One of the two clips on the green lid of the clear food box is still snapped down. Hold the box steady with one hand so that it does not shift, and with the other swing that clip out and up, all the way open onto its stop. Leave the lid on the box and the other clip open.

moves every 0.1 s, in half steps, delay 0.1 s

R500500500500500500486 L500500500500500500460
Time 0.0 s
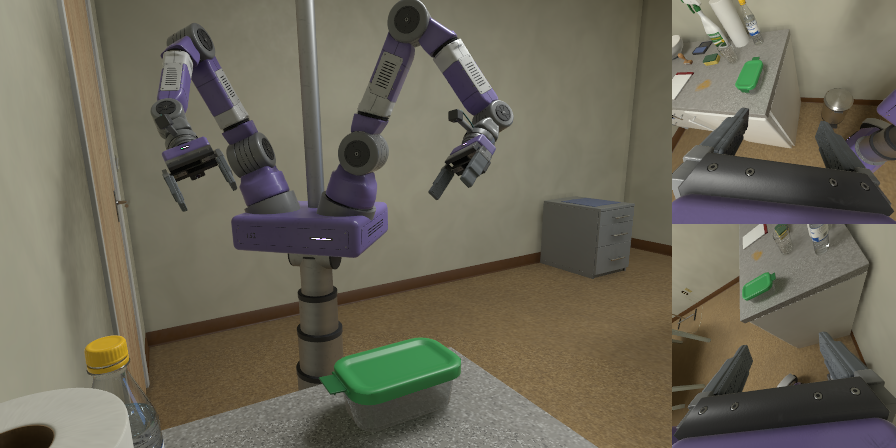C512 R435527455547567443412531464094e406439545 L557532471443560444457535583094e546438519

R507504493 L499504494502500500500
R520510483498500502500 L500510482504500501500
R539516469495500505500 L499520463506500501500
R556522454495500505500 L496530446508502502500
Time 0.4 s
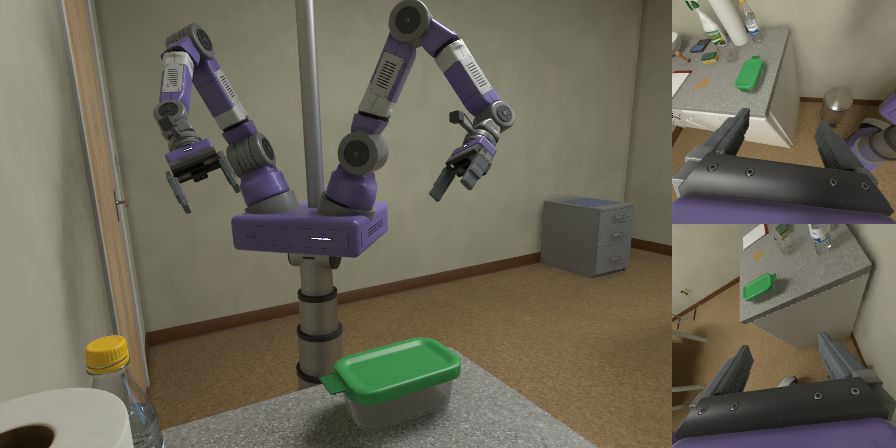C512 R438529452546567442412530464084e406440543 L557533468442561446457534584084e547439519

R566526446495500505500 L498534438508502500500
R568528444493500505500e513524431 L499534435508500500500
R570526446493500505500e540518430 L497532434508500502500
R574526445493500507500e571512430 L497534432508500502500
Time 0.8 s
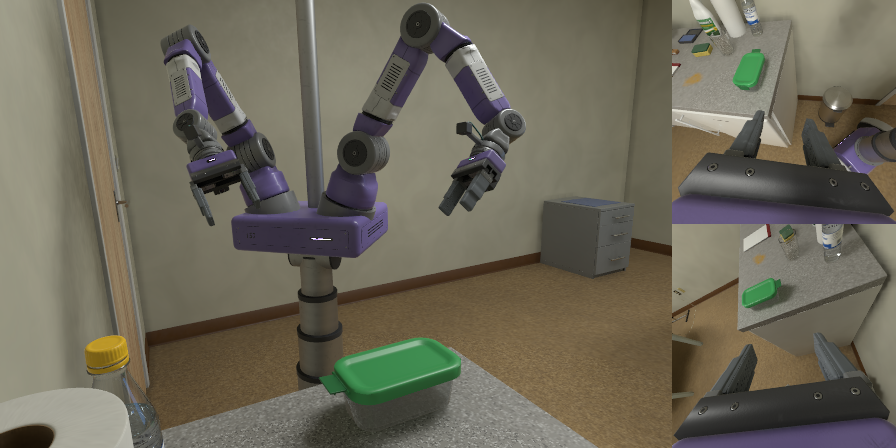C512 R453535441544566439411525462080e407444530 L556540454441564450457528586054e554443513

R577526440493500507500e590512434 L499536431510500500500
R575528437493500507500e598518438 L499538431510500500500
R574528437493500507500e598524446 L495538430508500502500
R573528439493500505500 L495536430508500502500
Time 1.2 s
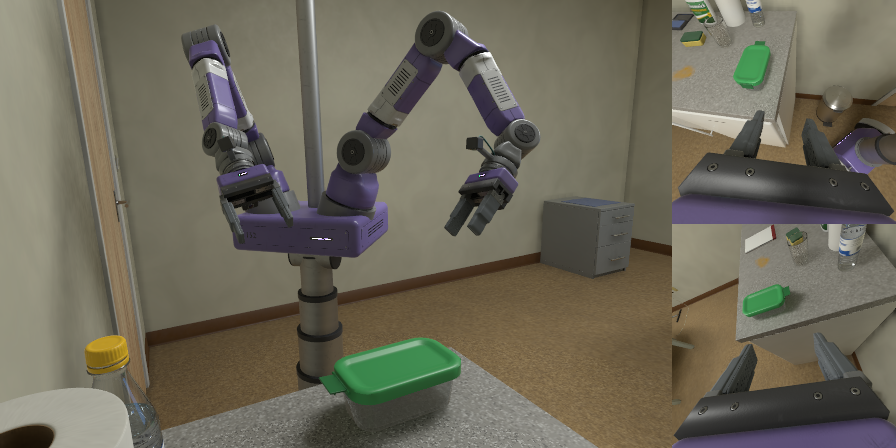C512 R469541428541565436410519461080e424448515 L555548439440567456458521588054e561450505

R575528439493500505500 L497536430508502500500
R575530437493500507500 L497538430508502500500
R575532437493500507500 L495538432510500502500
R573532439491500504500 L495538432510500502500
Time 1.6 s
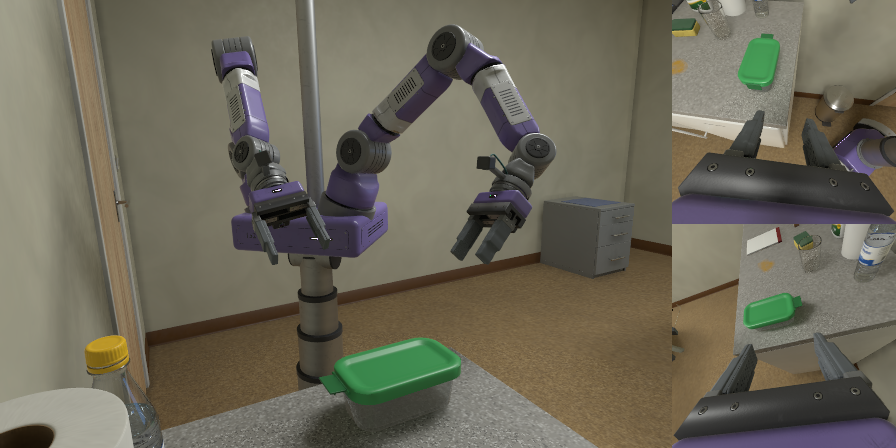C512 R485548414539564434409513460080e443456505 L554557424439569461459515590054e566460494

R573532439491500504500 L495538432508500500500
R571534439493500507500 L493540431508500500500
R569538440493500507500 L493540433508500500500
R566540442493500505500 L490540437508500500500
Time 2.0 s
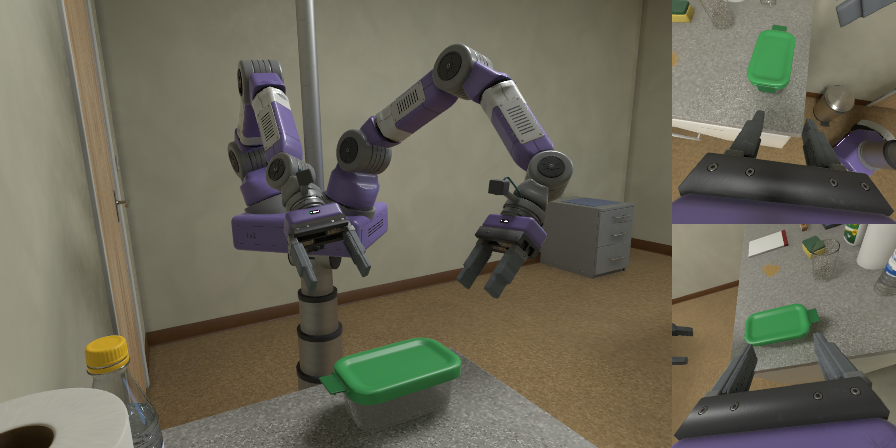C512 R501556401536563431409507459080e458470497 L553565409438571466459508591054e567472482

R557538446493500505500 L491536443508500502500
R543534456493500505500 L488532455508502502500
R531528467493502503500 L490524467506500501500
R521520478495502503500 L492518478504500499500
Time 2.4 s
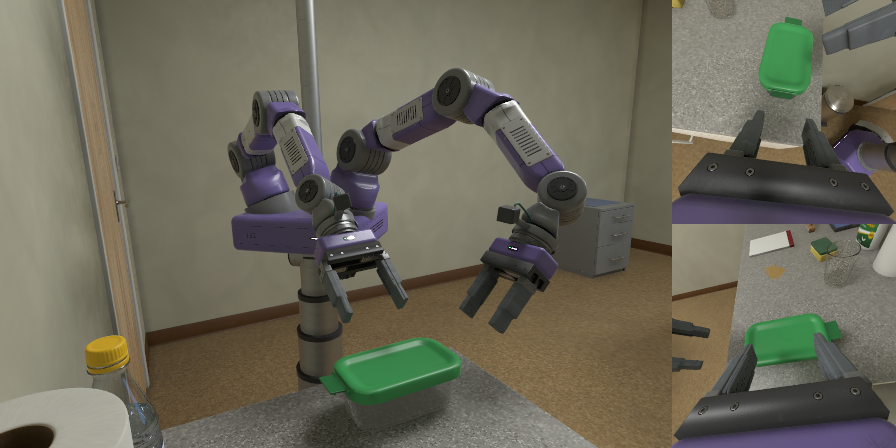C512 R512564391534561428409502459080e466487491 L550573398437573472460501592054e564485471

R511512486496500501500 L494510487
R502506492 L497504495500500500500
hold
L500500500
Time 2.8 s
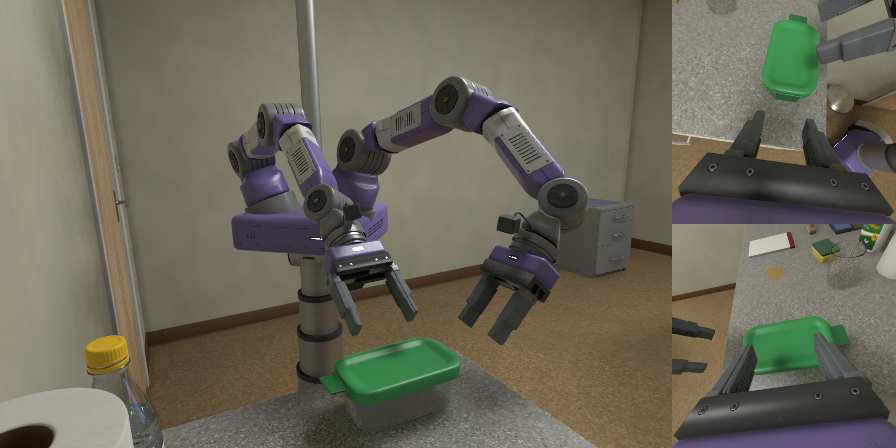C512 R514567388533560427409500459080e469494490 L549575395437573473460500592054e563489468

hold
hold
R503506494 L494508497
R506514489 L487516495
R510528482 L479524492
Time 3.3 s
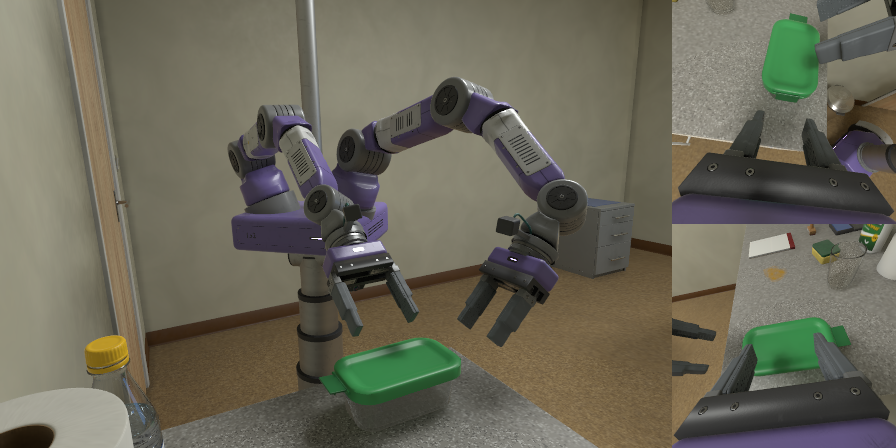C512 R515567387533559427409500459080e469495490 L549576395437573473460500592054e563489468

R511534478 L472532486
R505532483 L468536486
R502522490 L468534486
R503520496 L472528488
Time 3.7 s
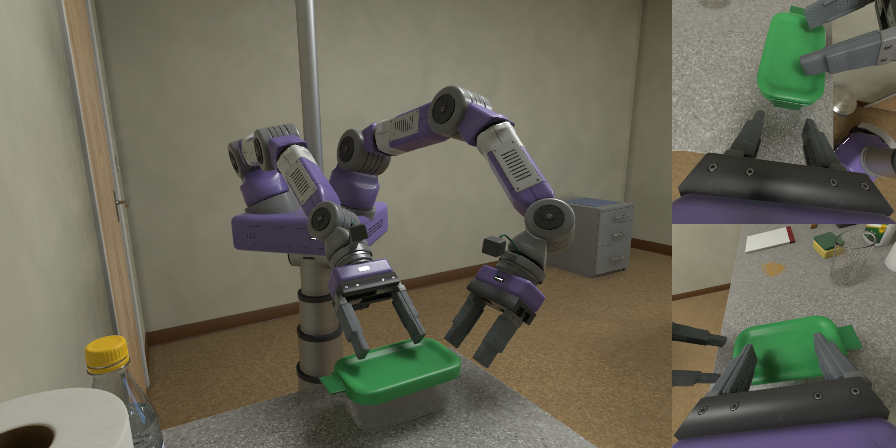C512 R516574384533560427409500459080e467506487 L542583392437573473460500592054e561494465

R500520500 L478522489
R500514500 L483514493
L489508496
L494506497
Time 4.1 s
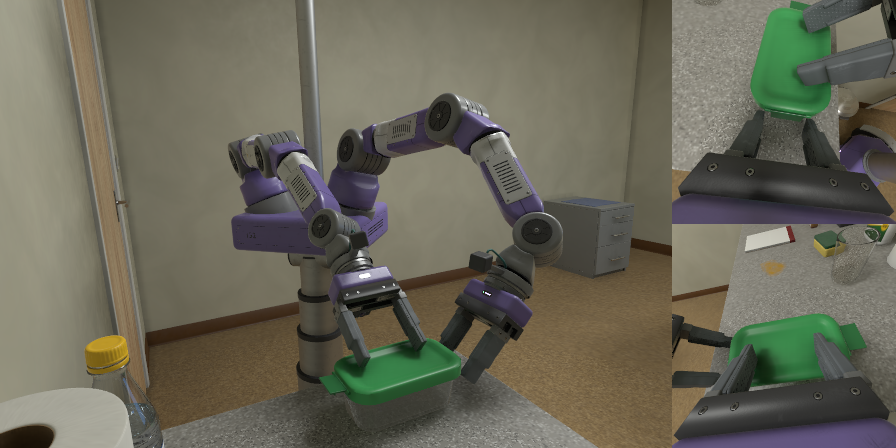C512 R516576383533559426409500459080e467510487 L538587390437573473460500592054e559497463

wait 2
L500500500500500500460
L500500500500500500460
L500500498500500500460
hold
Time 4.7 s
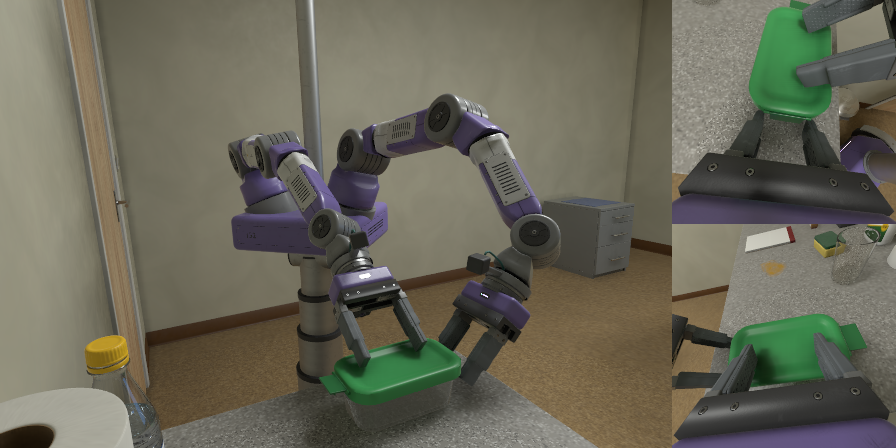C512 R516576383533559426409500459080e467510487 L537587390437573472460500592053e558498463

L500500500502500500460
L500500500502500500490
L500500500500500498490
L502500500504500493490
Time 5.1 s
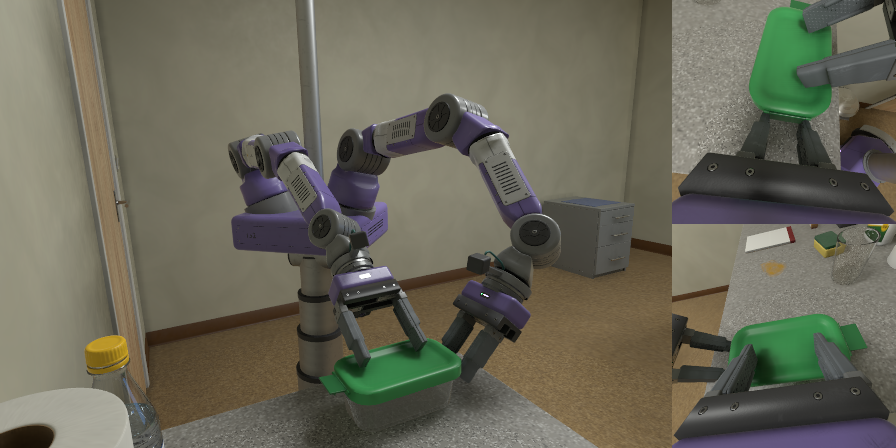C512 R517576383533559426409500459080e467510487 L537587390438573473460500592039e558497463

L506500501509500483500
L507500504513500474500
L507500504514500468500
L507500504516500469500
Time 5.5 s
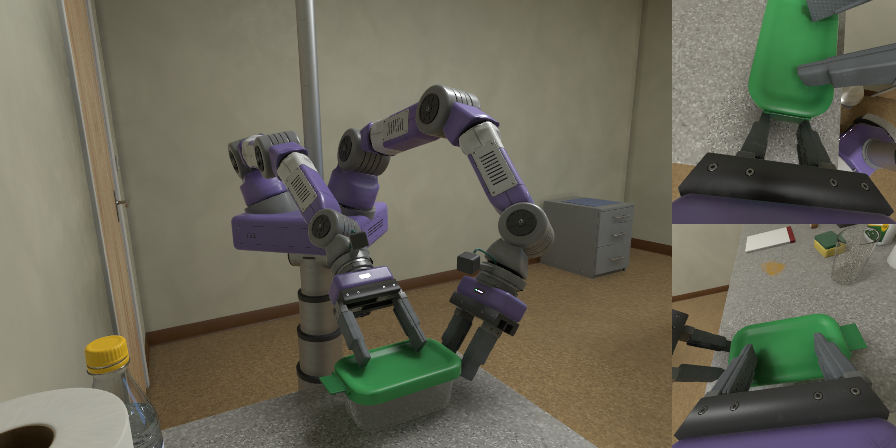C512 R516576383533559426409500459080e467510487 L539587391450583478460500592039e554493461

L508498502514500470500
L508498502513500476500
L506498501510500482500
L504498501506500489500
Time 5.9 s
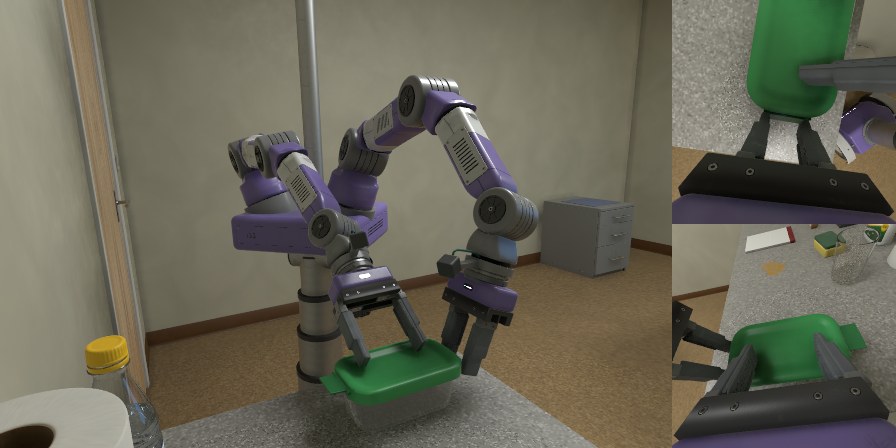C512 R516576383533559426409500459080e467510487 L540586391468594486460500592039e544488458

hold
hold
L504498501503500494508
L506496501507500487500
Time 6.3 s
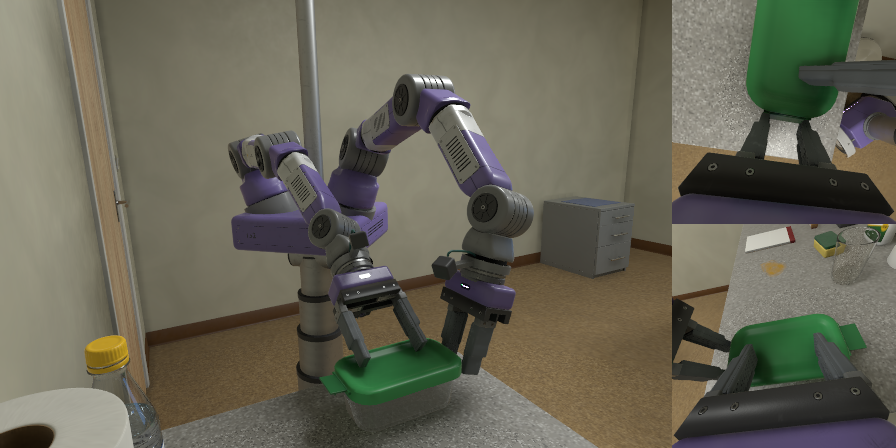C512 R516576383533559426409500459080e467510487 L540586392472595487460500592039e541487458

L508492502506500489500
L507488504503500494500
L509486504
L508484502500500500508
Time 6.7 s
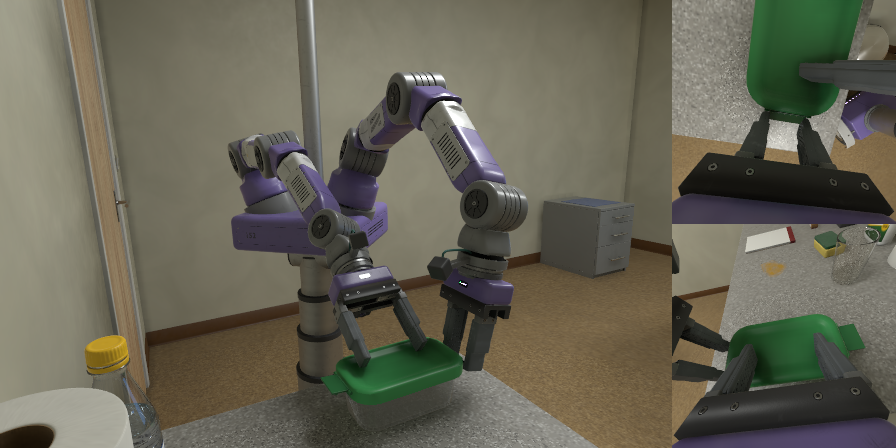C512 R517576383534559426409501459080e467510487 L542585392479597491460500592040e538485457

L506482501
L502482500
L500486500
L498490500
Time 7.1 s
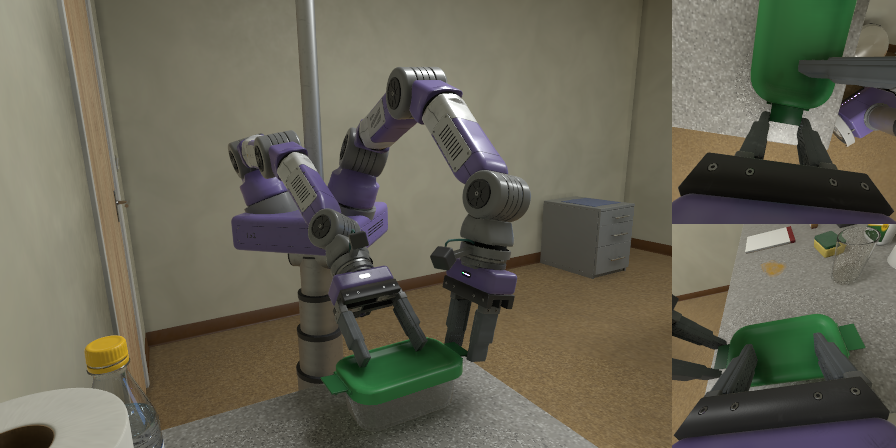C512 R517576383534559426409500459080e467510487 L543581393479597490460501592040e538483458

L498494500
hold
L500496498
hold
L500498498500500502514
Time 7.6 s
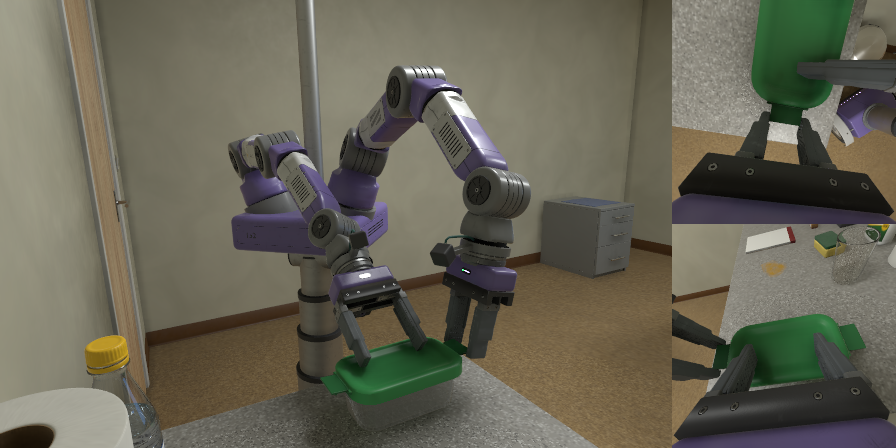C512 R517576383534558426409501459080e466510487 L543581393479597491460500592039e538482458

hold
L500498500
hold
L500498500
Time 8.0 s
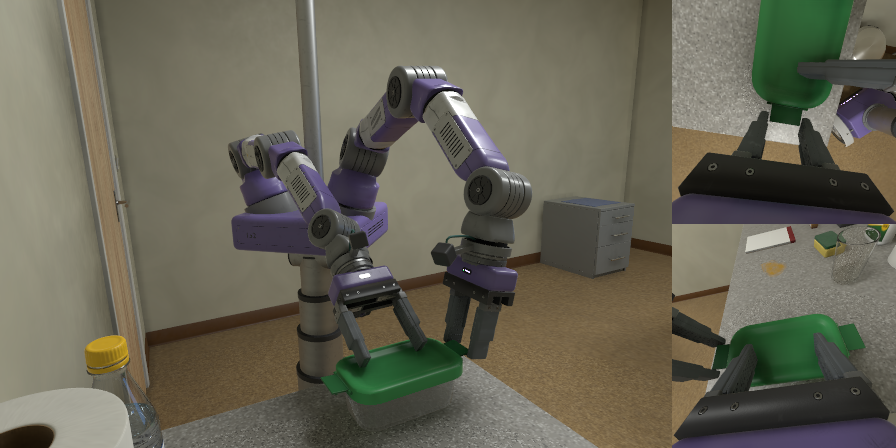C512 R516576383534559426409500459080e466510487 L543580393478597490460500592051e538482458

hold
R500508502 L502502500500500500540
R499498504 L507498505499500504500
R499488504502500500514 L512492513496500509500
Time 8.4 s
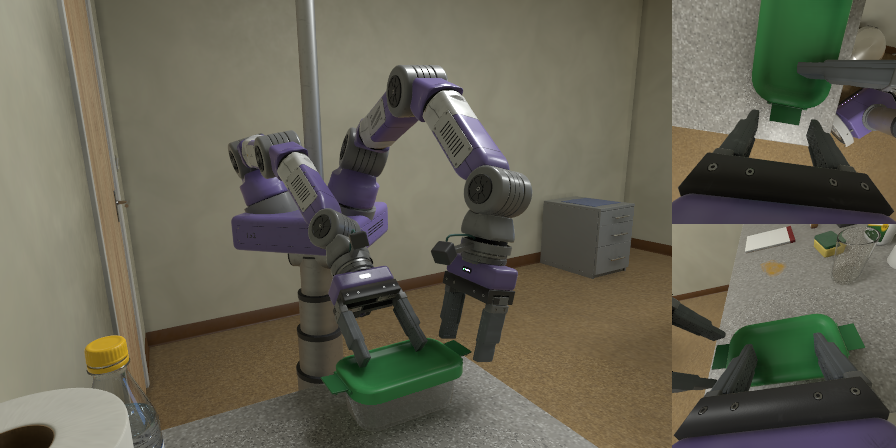C512 R516576383533559426409500459080e467510487 L543580393478597490460500592075e538482459

R499476506502500500500 L516484522493500513500
R496470511 L519476530493500517500
R489460522 L517468536492500519500
R485456536 L515464538492500519500
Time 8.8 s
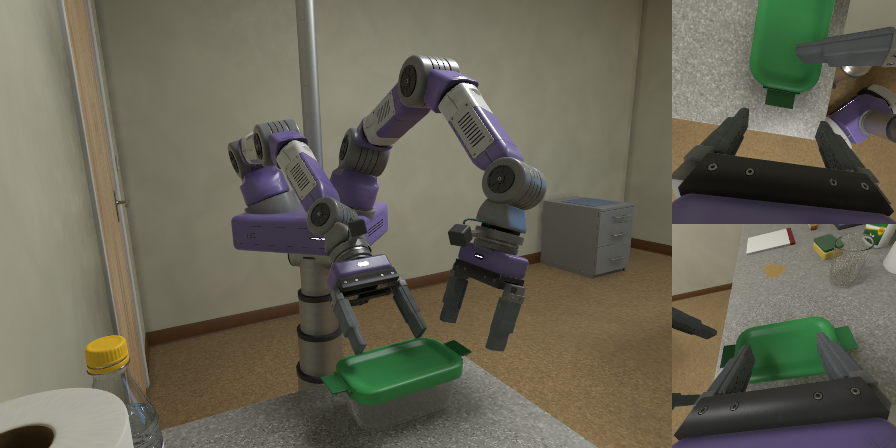C512 R516571385533560427409500459093e467503488 L547576398468594486460500592093e545478463

R482456541 L511464535493500517500
R480462541 L508468532495500515500
R484472531 L506476524496500511500
R488484520 L503484515496500507500
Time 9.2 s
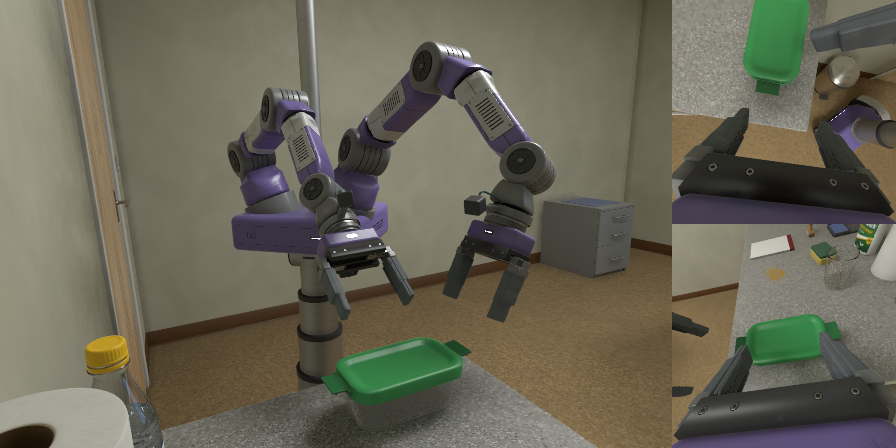C512 R512562394533560427409500459094e471486494 L549569405457588481460500592093e552471471

R494494511
hold
hold
hold
L502500500
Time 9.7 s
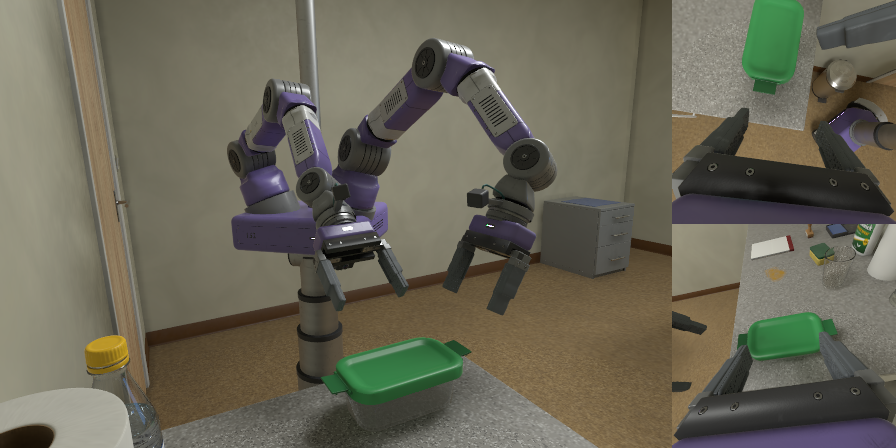C512 R511560396533560427409500459094e472482496 L549567406455587480460500592093e554470473

hold
hold
hold
hold
hold
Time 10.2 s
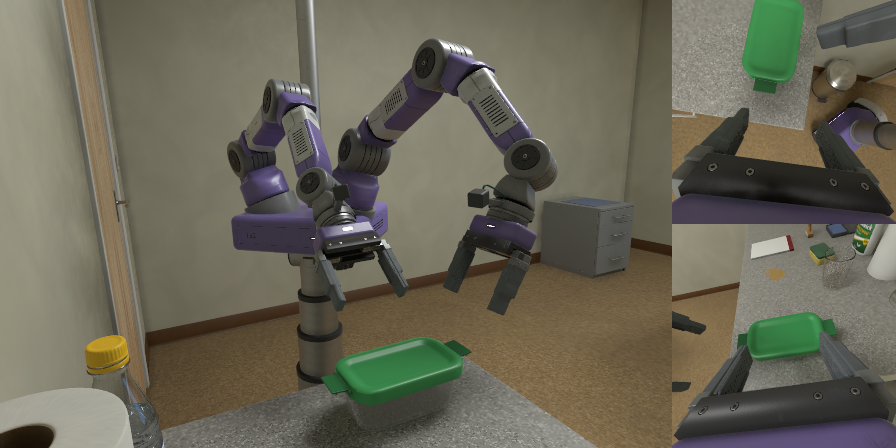C512 R511560396533560427409500459094e472482496 L550567407455587480460500592093e554470473

hold
hold
hold
hold
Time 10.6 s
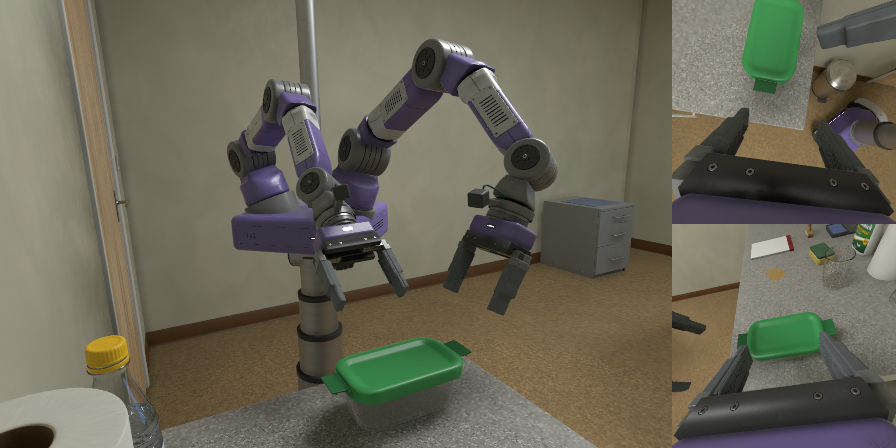C512 R511560396533560427409500459094e472482496 L550567407455587480460500592093e554470473

done
